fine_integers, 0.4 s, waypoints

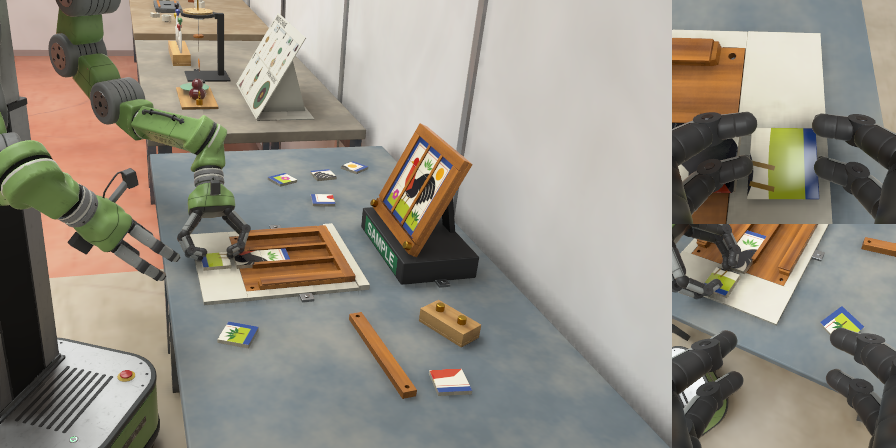R 499 -344 945, 40 58 -71, 82 -57 0, 70, tips 18 -43 146, 18 43 145, -18 43 146, -18 -43 145. L 518 -125 827, 33 -57 -76, -87 -50 0, 37, tips 18 26 131, 18 -26 131, -18 -31 132, -18 31 132. Base. Camera 994 -1252 1510, -19 88 -44, 97 24 7
49950,-34413,94542,-23167,-12113,-9536,6972,1842,-4279,14554,1842,4293,14535,-1842,4269,14551,-1842,-4263,14547,51841,-12524,82709,22979,-13297,8580,3656,1842,2630,13072,1842,-2626,13052,-1842,-3095,13164,-1842,3130,13178,0,0,0

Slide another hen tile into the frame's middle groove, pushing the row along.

49938,-34444,94519,-23162,-12103,-9526,6950,1842,-4340,14530,1842,4287,14541,-1842,4249,14541,-1842,-4236,14545,54484,-10951,82524,22995,-13315,8571,3642,1842,2625,13072,1842,-2627,13112,-1842,-394,11760,-1842,331,11779,16,-8,0
